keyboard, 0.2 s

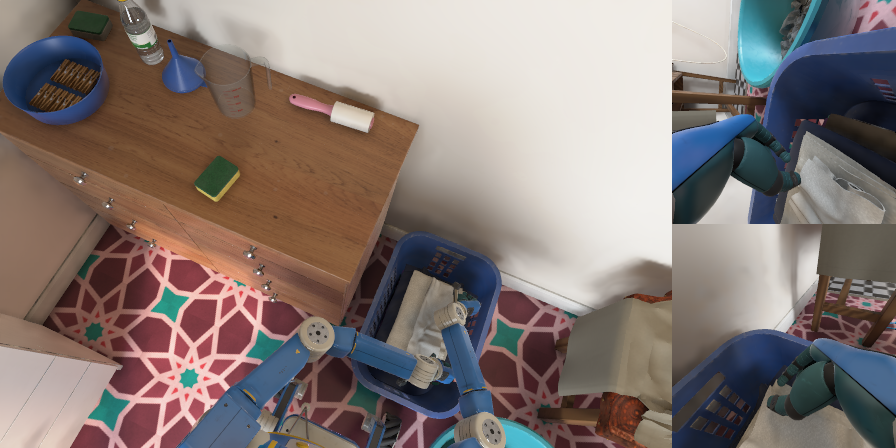R 450 1498 345, -6 76 65, 93 28 -24, 8, tips 15 30 125, 16 64 125, 6 43 74. L 356 1499 128, 10 82 56, -82 -26 52, 9, tips 15 -30 125, 15 -63 125, 7 -44 74. Base. Camera 1791, 2 93 37, 100 -2 0

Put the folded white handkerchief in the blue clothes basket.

R> a2 r18 s2 k1 l2 x1 L> a2 r18 s1 k1 l1 x1
